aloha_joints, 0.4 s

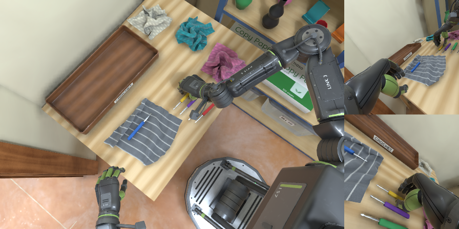R joints 94 48 -114 115 40 -65 92, 508 -198 36, 6 -1 -100, 99 -13 6, 23, tips 15 28 125, 21 65 126, 4 66 126, -12 66 122, -28 69 109. L joints 46 65 -50 108 95 -36 -7, 500 196 110, 13 -43 -89, -76 53 -37, 24, tips 15 -27 124, 21 -66 126, 4 -67 125, -13 -67 122, -28 -69 109. Torso joints 382. Base. Camera 375 97 933, 14 -21 -97, -81 -59 1
[0.802, 1.141, -0.871, 1.883, 1.651, -0.626, -0.127, 0.25, 0.015, -0.027, 0.124, 0.021, -0.066, 0.126, 0.004, -0.067, 0.125, -0.013, -0.067, 0.122, -0.028, -0.069, 0.109, 1.640, 0.843, -1.987, 2.005, 0.690, -1.134, 1.610, 0.24, 0.015, 0.028, 0.125, 0.021, 0.065, 0.126, 0.004, 0.066, 0.126, -0.012, 0.066, 0.122, -0.028, 0.069, 0.109, 0.382, 0.000, 0.000, 0.000]

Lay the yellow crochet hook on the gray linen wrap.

[0.802, 1.141, -0.871, 1.883, 1.651, -0.626, -0.127, 0.25, 0.015, -0.027, 0.124, 0.021, -0.066, 0.126, 0.004, -0.067, 0.125, -0.013, -0.067, 0.122, -0.028, -0.069, 0.109, 1.599, 0.834, -1.993, 1.986, 0.647, -1.120, 1.631, 0.24, 0.015, 0.028, 0.125, 0.021, 0.065, 0.126, 0.004, 0.066, 0.126, -0.012, 0.065, 0.122, -0.028, 0.069, 0.109, 0.382, 0.000, 0.000, 0.000]
